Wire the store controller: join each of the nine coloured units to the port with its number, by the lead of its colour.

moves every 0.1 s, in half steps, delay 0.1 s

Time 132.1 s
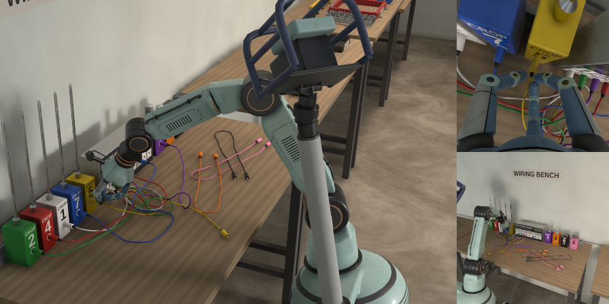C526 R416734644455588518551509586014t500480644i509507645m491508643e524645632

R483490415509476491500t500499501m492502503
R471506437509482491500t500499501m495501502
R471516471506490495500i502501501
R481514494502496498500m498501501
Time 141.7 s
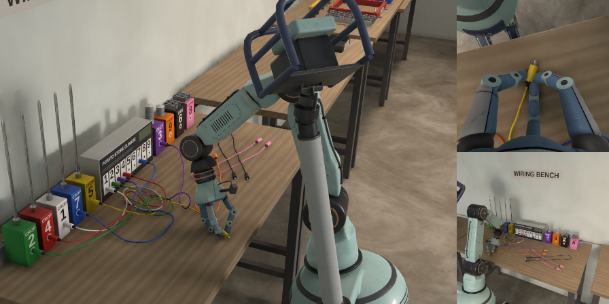C526 R501749624530588464410513458008t500481645i508505645m495505641e546636632

Rt500523488i473484478m518487486
R502514498t500530482i467480467m525483477
R500508498
R500494496t500529482m525483476
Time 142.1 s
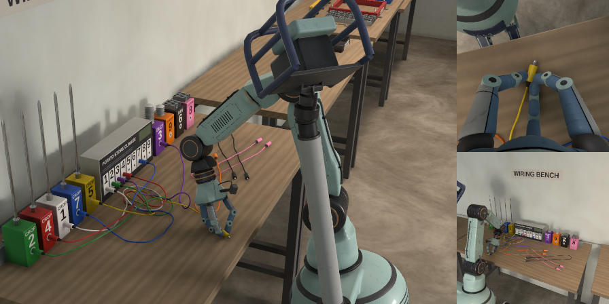C526 R501749624530588464410513458006t500483645i507505644m496505641e546636632

R500470496
R495448507503506506500t500525486i472482474m521484481
R481442530513524513500t500520490i477485481m516487487
R461448554522548518500
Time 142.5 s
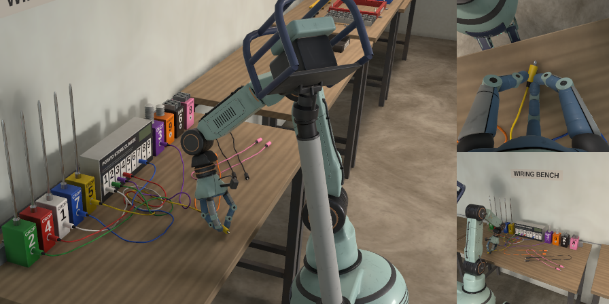C526 R501743624527589464409511459005t500483644i506505644m496506641e551634631

R444460578528576517500t500521488i475484478m518486485
R433472591528598513500t500525485i472482474m521484481
R427482596523606510500t500527482i469480469m524483477
R425490596517608510500t500528481i468480467m525482475
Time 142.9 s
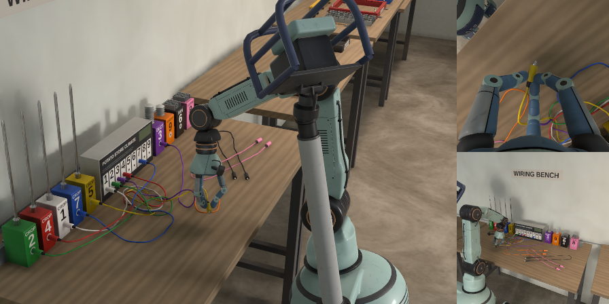C526 R486733643496597477403502524006t500483645i506505645m496506641e560632628

R425496596511608513500
R425498596506610516500t500528482
R421502597500608518500
R417508597494606523500
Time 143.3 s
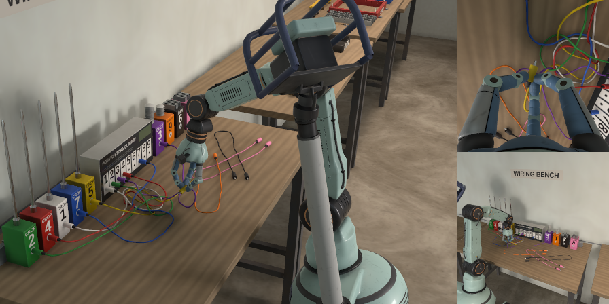C526 R469732665476597495452492587005t500484644i506506645m496506641e552634631

R415514597491602525500
R417518593491594525500
R420524585489580525500
R431528567490560521500
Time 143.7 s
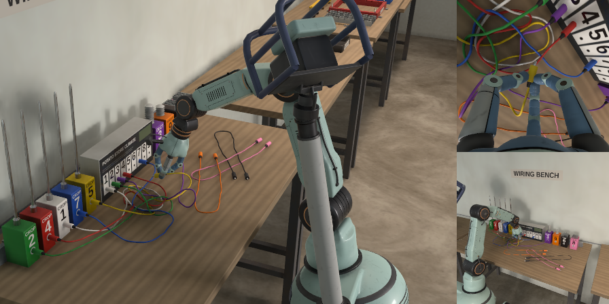C526 R453734684463592510517496598005t500484644i506506645m496506641e543637637

R448526546495534513500
R468520521499514506500
R485510508t500526484i469480469m524482476
R496504500t500521488i475483477m519485483
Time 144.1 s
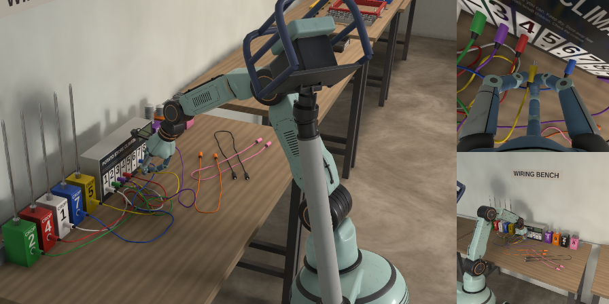C526 R441739695458589517546504589005t500484644i506506645m496506641e533643643

Rt500519490i477484480m517486486
hold
Rm517487486
hold
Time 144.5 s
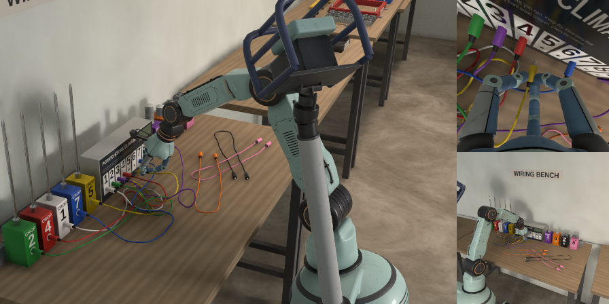C526 R441739695458589517546504589006t500483645i506505645m496506641e533643643

R488504503499508506500
R475510509495516515500
R475510511497512512500
R483504508
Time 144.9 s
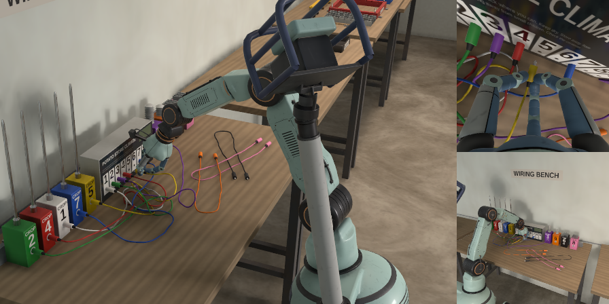C526 R438740696454587519551508586006t500483645i506505645m496506641e531644644

R488500505
R488500505
R488500505
R486500505
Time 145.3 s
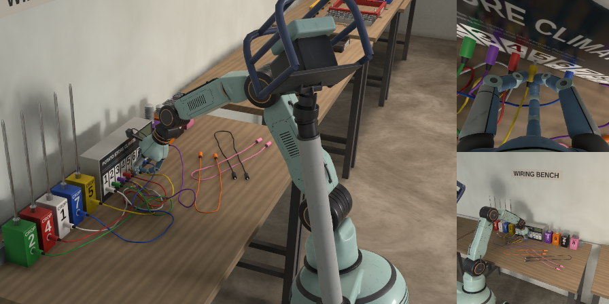C526 R435741697453586519552509585006t500483645i506505645m496506641e529645645

R484500506t500523487i474482476m520485482
R485500508t500525485i471481472m523483478
R483502508t500528482i469479467m526482474
R483502508
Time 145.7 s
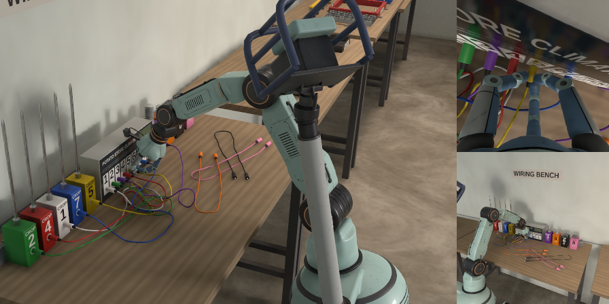C526 R433741698453586519552509585005t500484645i506505644m495506641e528646646

R483502508i469480468m525482476
R483502508500502502500t500528482
hold
hold
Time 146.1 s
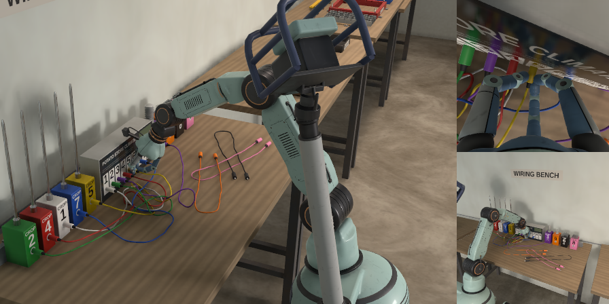C526 R432740698453586519552509585005t500484644i505506644m495507641e527647646

R492502505t500517491i480486483m517488487
R502502500t500503499i496497498m504497499
R504502500t500498500i501501500m499501500
R504498500t500500499m499500500
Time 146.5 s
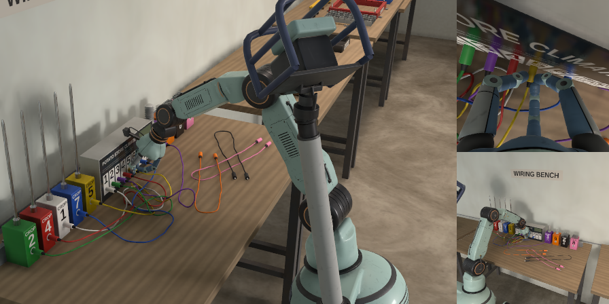C526 R433740698453586519552510585007t500483645i507506645m495507642e528646646

R508486497t500498499i501501499m498501500
R518470496500502500500t500501499i499500499m499500500
R543458508500512500500t500497501i506503500m495502501
R567456523498524500500i510504501m492503503
